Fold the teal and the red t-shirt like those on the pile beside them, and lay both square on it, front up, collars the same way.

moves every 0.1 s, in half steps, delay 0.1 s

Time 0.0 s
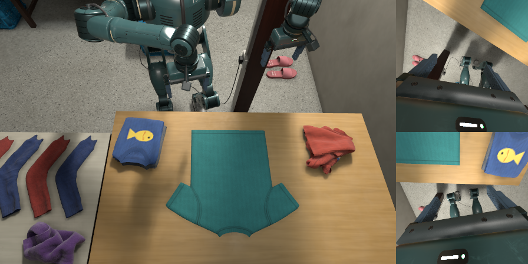C564 R494661365500600500403500475110e426618393 L573655395500600500403499475110e595612465

hold
B504502497
B513508488
B526515477
B538521467
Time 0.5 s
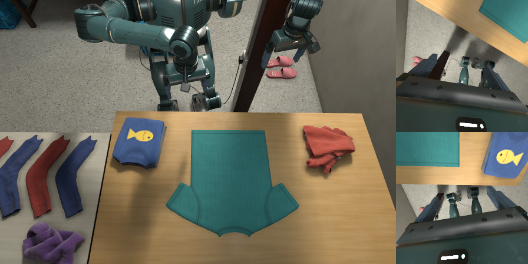C564 R494661361500600499402500478110e427618391 L574654387500600499402500478110e599612457

B547526460
B552529455
B553529455
B550527457
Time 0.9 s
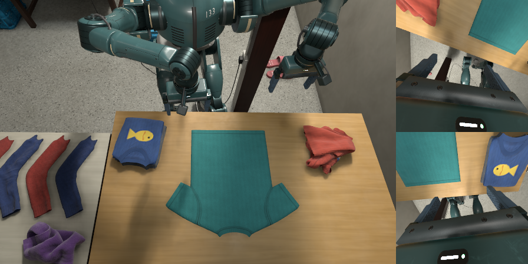C564 R494661344500600500401500489110e430618383 L577655362500600500401499489110e608612433

B542523463
B532518471
B520511482
hold
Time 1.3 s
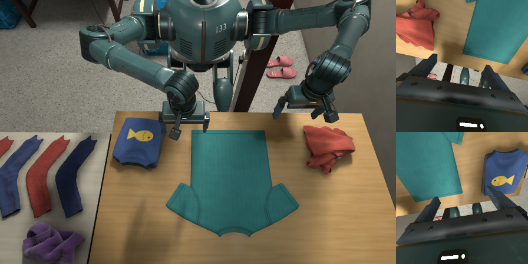C564 R492661328500600500400500500110e433618372 L577655336499600500400499499110e616612400

hold
hold
hold
hold
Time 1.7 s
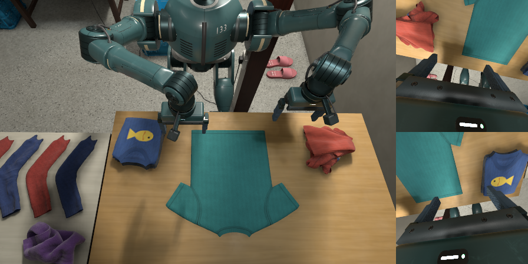C564 R492661328500600500400500499110e433618373 L576655337499600500400499499110e616612400

hold
R501502503500500500490 L499502502500500500490
R510516517 L489520509
R520532531500500500480 L479540517500500500481
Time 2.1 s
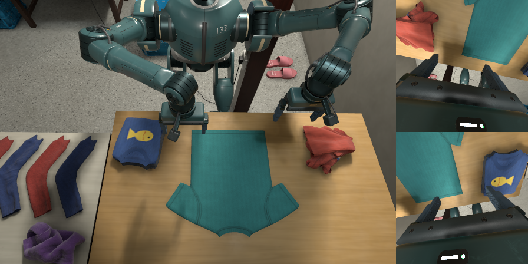C564 R493662330500600500400500500100e433619372 L575656338500600500400500499100e616612400

R526544540 L471554521
R527550542500500500480 L470562523500500500478
R529558543 L469570525
R527566542501502498477 L470576526500502500475e513530487
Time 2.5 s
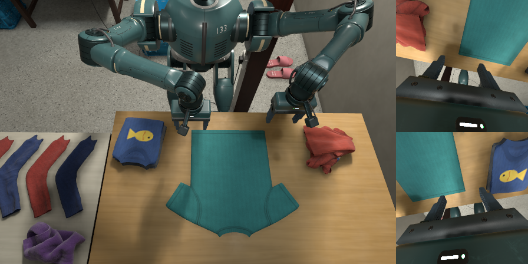C564 R498671337499600499400499500073e432620372 L570667342500600500400500500073e618615400

R525572541 L473580523e512530486
R523572535501500498477 L478584519500500500479e506524485
R519574530 L482584517e501522484
R516572523 L487582513
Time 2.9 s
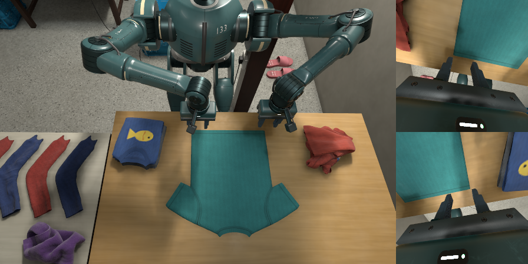C564 R503686345500600500400500500042e432625369 L565685347500600500400500500040e620620397

R512572518e511522488 L489578509e506538480
R508566513 L491572506e507544478
R504560508 L495564504e504532483
R503554507 L497556505e499520487
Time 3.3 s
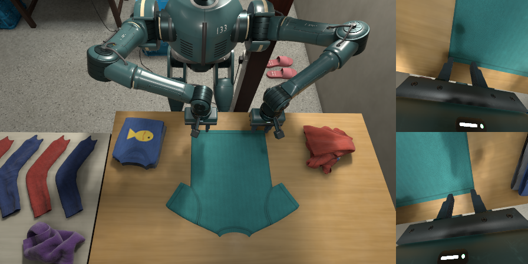C564 R506702349500600500400500500040e434630367 L562701349500600500400500500040e620627393

R502530504 L498532503
L500510500
hold
R500500500
L500500500
R500504500 L500504500
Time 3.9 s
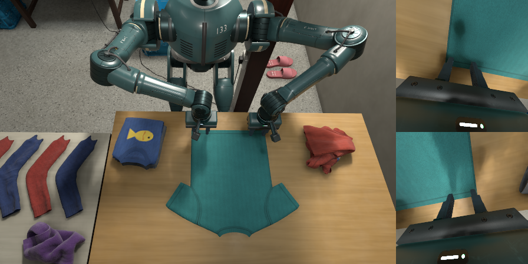C564 R506707349500600500400500500040e435633366 L562707349500600500400500500040e620630391

R498506499 L500508500
R498508499 L500510500
R500510500 L500508500
R500510500 L500508500
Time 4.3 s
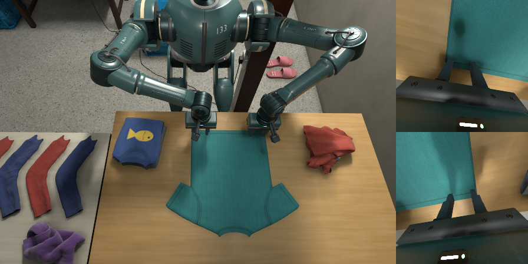C564 R506709349500600500400500500040e435634365 L562709349500600500400500500040e620631390

R500510500 L500510500
R500508500 L500510500
R500508500 L500508500
R500510500 L500508500
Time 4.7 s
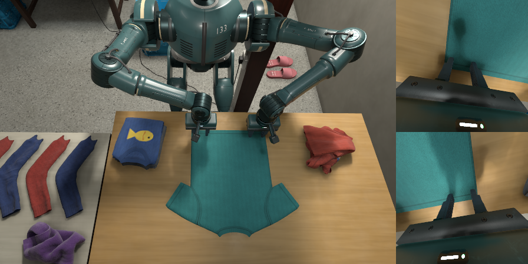C564 R506711349500600500400500500040e436635365 L562711349500600500400500500040e620632390

R500510500 L500510500e504512498
R500508500 L500510500e507520497
R500508500 L502508501e507518500
R500510500 L500508500
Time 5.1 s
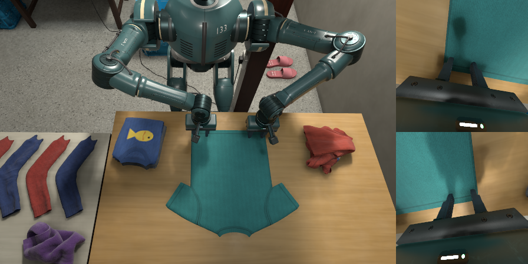C564 R506712349500600500400500500039e436636365 L562713349500600500400500500040e621634389

R500500500 L500500500
hold
hold
hold
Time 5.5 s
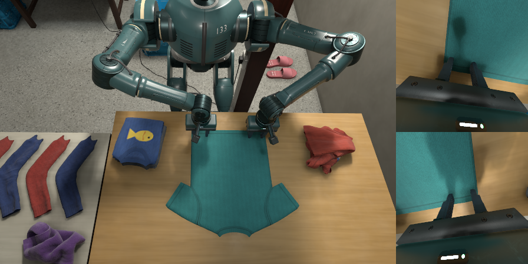C564 R506713349500600500400500500039e436636365 L562713349500600500400500500040e621635389

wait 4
L500502500
R500502500
hold
hold
R499502502
L499502502
R498502503 L498504503
R496502507 L497502508
R493502510 L494502513500502500500
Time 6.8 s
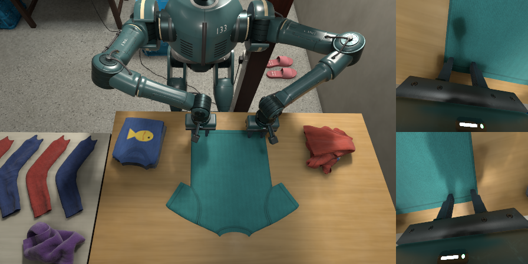C564 R505713350500600500400500500039e435636365 L562713350500600500400500500040e621635389

R491502513 L492502516
R489502519 L489502517
R487502523 L488502521
R486502524502500501500 L486502524
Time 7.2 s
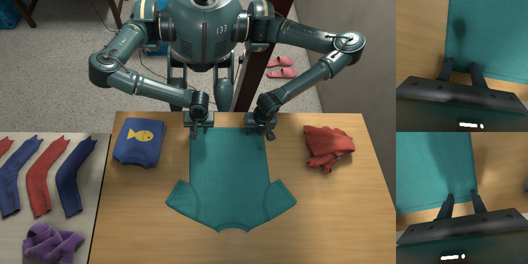C564 R503713354500600500400500500040e433635366 L560713353500600500400500501040e621635390

R485502526 L484502528
R483502529 L483502529
R481502531 L483502529
R481502531 L483502529
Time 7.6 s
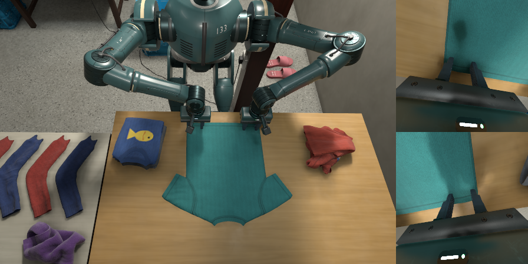C564 R500713359500600500400500500040e429634367 L556713359500600500400500501040e621634389

R483502529 L481502531
R483502529 L481502531
R483502529 L484502528
R485502529 L485502526
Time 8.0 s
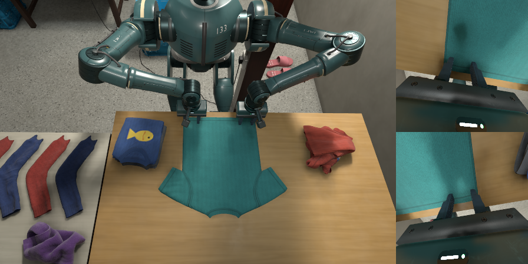C564 R497713365500600500400500500040e427633368 L553713365500600500400500501040e620634389

R489502519 L488502521
R493502510
R498502503
hold
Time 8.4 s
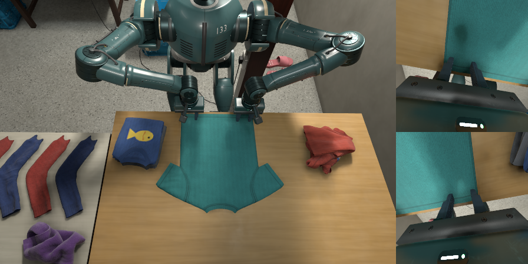C564 R495713368500600500400500500040e424633369 L551713368500600500400500501040e619633388

hold
R500494500 L500494500
R500488500 L500488500
R503484499 L498484499
R503482499 L499482497
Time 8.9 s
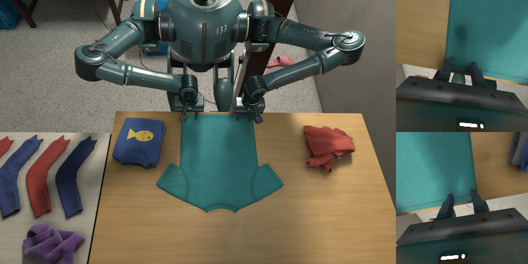C564 R495711368500600500400500500040e424632369 L551711368500600500400500501040e620633389

R503482499 L499482494500498500500
R503482499 L500482493
R506484499 L501482491500496500500
R508484498 L503484488500494500500
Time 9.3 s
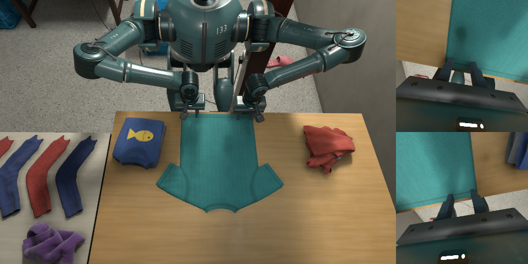C564 R496707368500600500400500500040e424630370 L551707367500600500400500499040e620631390

R514486500 L510484475502490501500
R522486503 L517482461500488500500e504496505
R532486502 L525482449500488500500e504496505
R539484500 L530484438500488500500e501496503
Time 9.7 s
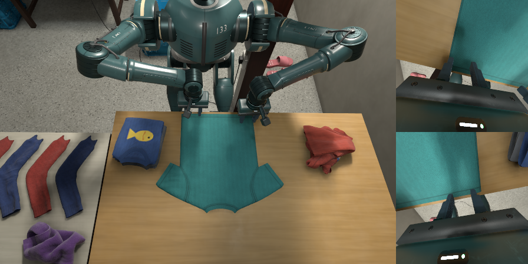C564 R500704368500600500400500500040e429628369 L555703359500600500400500491040e620631391

R545486501500502500500 L535486427500486500500
R549488502 L535486423500486500500
R554492503e553490493 L535488420500486500500
R557494502 L533490423498486499500
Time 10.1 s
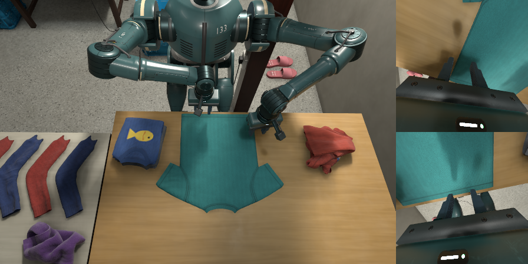C564 R511701369500600500400500501040e439627367 L562700343499600501402499481040e619631389

R555496501 L528494430498486499500
R554498503 L523498438498486499497
R559500502 L519502440500488500497
R564502502500500500497 L518504442500488500500
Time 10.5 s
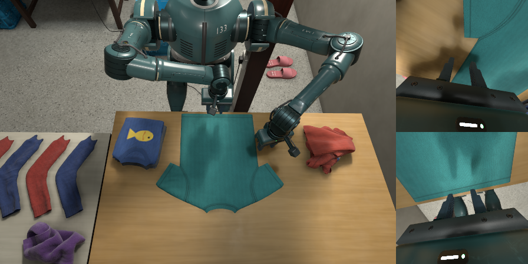C564 R521700369500600500400500501040e448627366 L567699330500600500404500472037e617632386

R567504502 L517506446498488499500e476502479
R569506501 L516508448498488499500e476502479
R569508501 L515508450498488499500
R567508502498500499497 L513512453500490500497
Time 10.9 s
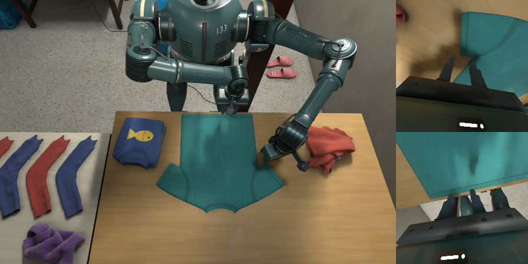C564 R538701369499600501400499501037e466630366 L571701317500600500407500462037e610634379

R558508500 L511512459500490500500
R550508500 L509510465500490500500
R540508501 L505510472497490501500
R533510501 L503512478497490501500
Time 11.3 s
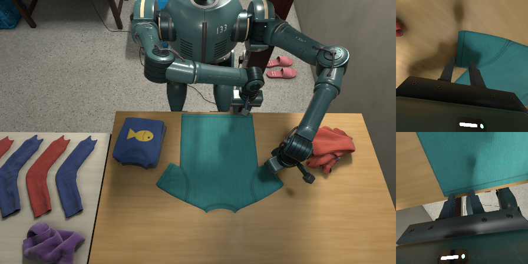C564 R548703369499600500400499501034e474632368 L572703310500600501410500457034e606636376

R524510500 L501514484
R517512500 L501514488500498500500
R514514500 L501514491
R513516499 L500516493
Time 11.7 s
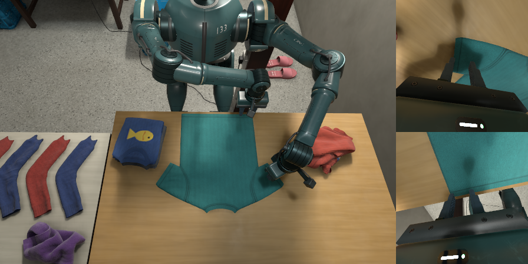C564 R553705369499600500400499501034e480635369 L573705306499600500412499453034e604639374

R510518500 L500518493
R507518500 L499516494
R504516501 L499516497
R502516501 L501514498
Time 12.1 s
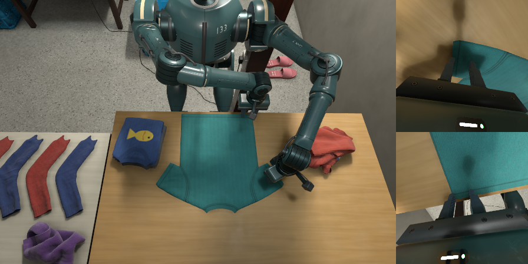C564 R555709369500600500400500501034e482638369 L572709305499600500412499453034e603641373

L500510500
hold
hold
hold
R500504500 L500502500
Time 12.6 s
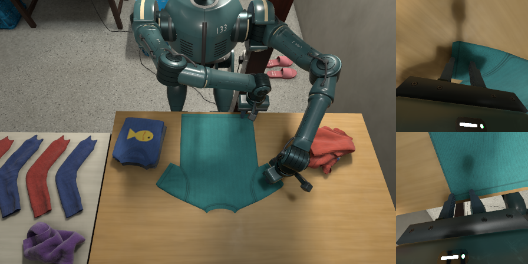C564 R555711369500600500400500501034e483638369 L572711305499600500412499453034e603642372

R500508500 L500508500
R500514500 L500514500
R500514500 L500516500
R500512500500500500497 L500514500500500500497
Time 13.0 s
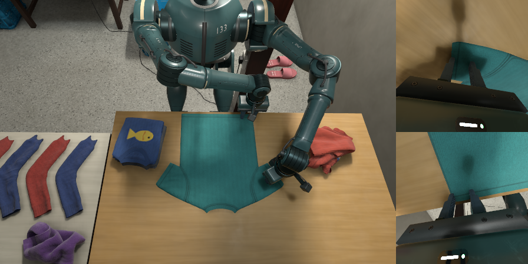C564 R555712369500600500400500501034e483639369 L572712305499600500412499453034e603642372

R500512500
R500510500
R500508500 L502510501
R500508500501500498496 L500510500502500501497
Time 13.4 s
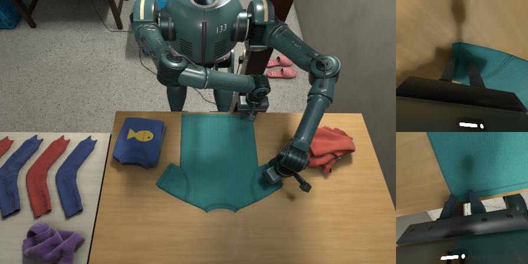C564 R555713369499600500400499501031e483639369 L572713305500600499412499453031e603643372

R498506499 L498510499
R497506501500500500494 L497510498500500500493
R496506499 L495508497
R496506499500498500496 L497508498500500500496
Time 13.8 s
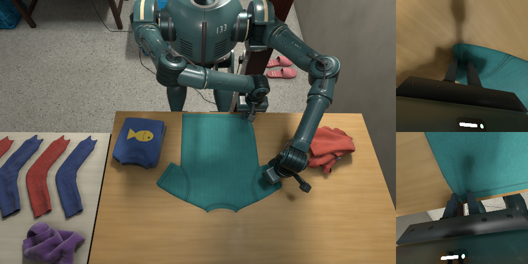C564 R555713369500600499400500501021e482639369 L572713305500600499412500453022e602643372

R496506499 L495508497
R496506499500500500494 L494508498502500501494
R493506500 L494508498
R493506500502500501497 L496510499500500500496
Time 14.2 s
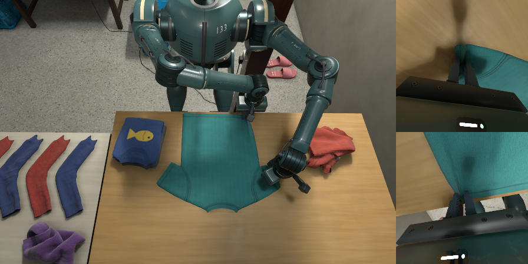C564 R554713369500600499400500500012e482639369 L571713304500600500412499453013e601643371

R493506500502500501500 L494510498
R494506498500500500497 L494508498500500500497
R494506498 L494508498
R494508498 L497508498
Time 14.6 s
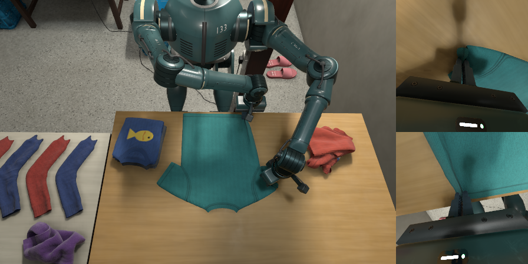C564 R553713369500600500400500500005e480639368 L570713304500600499412499452005e601643371

R493506500 L497510498502502501500
R493506500 L497510498
L497508498
hold
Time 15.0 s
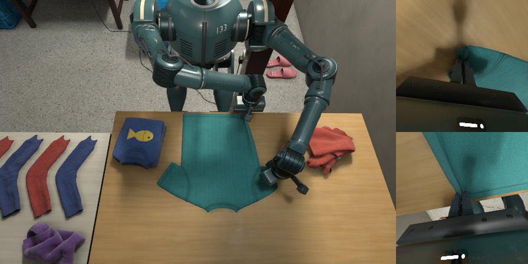C564 R552713370500600499400500500005e480639368 L570713303500600500412499453005e600643371

R497508498
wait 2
R497504498501500498500 L497498501501502498500
R496502499 L496486499499506497500
R496498499499500497500 L493476500499508497500
R497494501501502496500 L492470502499508497500
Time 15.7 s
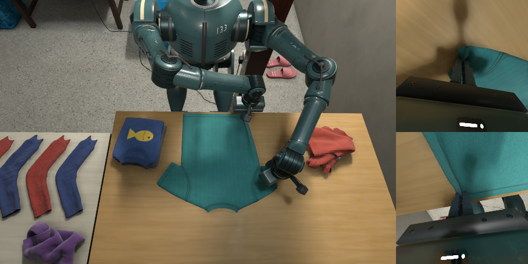C564 R552713369501600500400501500005e478638368 L569711303501600500411501455005e599642371

R497492501502500494500 L488470499498510496500
R496492499500500493500 L484470499498512496500
R494492498500500493500 L481470499499514494500
R493490500500500493500 L477468499499514494500
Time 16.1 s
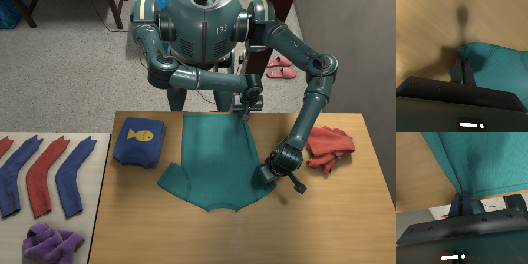C564 R551711369505600500400505500005e476638367 L567705303503600499408502461005e598639371

R493490500500500493500 L471470500499516494500
R490490500500500490500 L466472501497516493500
R490492500501500488500 L461474500498518492500
R488492499501500488500 L458476501498520492500
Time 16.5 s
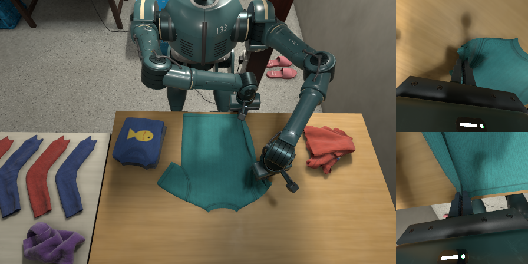C564 R549709369511599500401511500005e470637365 L561699303507600497404506472005e594636370

R488494499501500488500 L455482499498522492500
R487494501501500488500 L452484499498522492500
R486494500501500488500 L450486500497522491500
R486496500501500488500 L450490500496522492500
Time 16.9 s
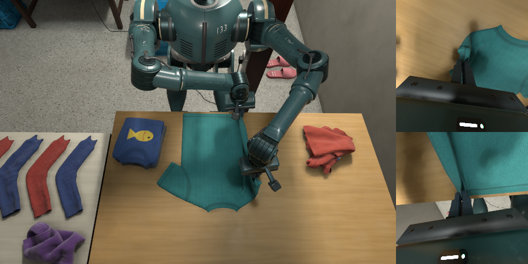C564 R547708369520598500402520500005e463636364 L551694303513599494402512487005e587633368

R486498500501500488500 L447498500496524492500
R486498500500500486500 L447502500498524492500
R486500500500500486500 L450506500498522492500
R486500500501500488500 L452510499497522491500
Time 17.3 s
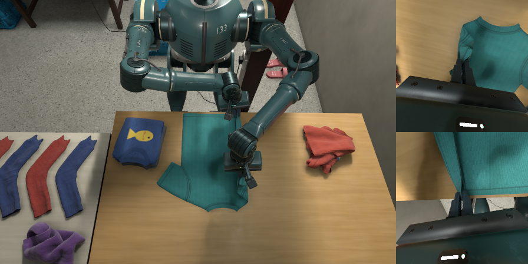C564 R544707369529596500404529500005e455637363 L540693304518598489402519504005e579632366

R487502501501500488500 L455516499497522491500e459500496
R488504499501500488500 L457518500498520492500
R488504499502500489500 L460520499497518493500
R490504500501500491500 L466524501497518493500
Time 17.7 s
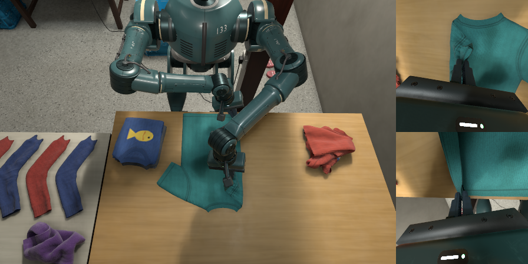C564 R541707369538592501408538500005e447639362 L530696303523596484405525519005e570633365

R492506502498500492500 L471526500497516493500
R492506502498500492500 L473528501499516494500
R494508501500500493500 L478530500498514496500
R496508499502500494500 L483530500498512496500
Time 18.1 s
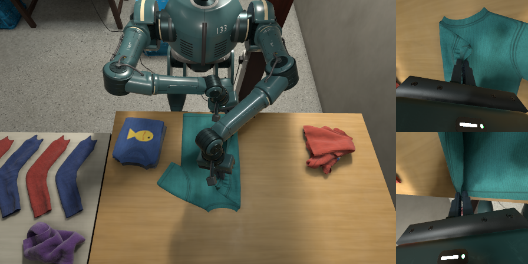C564 R539708370544590500410544500005e442641362 L523701304525595479410530530005e565635364

R498508499502500494500 L487530501498510496500
R498506499500500493500 L490528500499510497500
R497506501 L496526499499508497500
R499506502499500497500 L497524498499506497500
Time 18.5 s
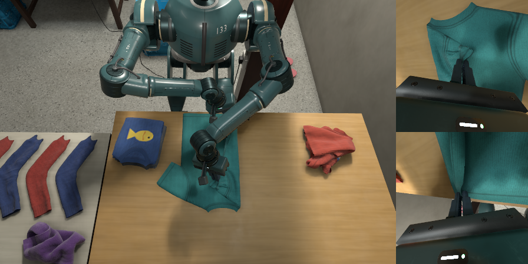C564 R538710369549587501413549500005e439643362 L520708304525594476413533537005e562638364

R500504500 L497516501
hold
hold
hold
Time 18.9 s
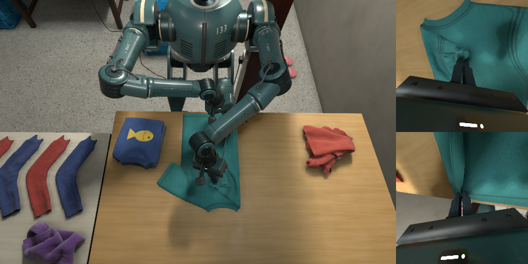C564 R538711370550587500413550500005e439644362 L520711304526593475415534539005e562640363

L507496500
L514492500
R500498500 L517490500
R500496500 L514492500
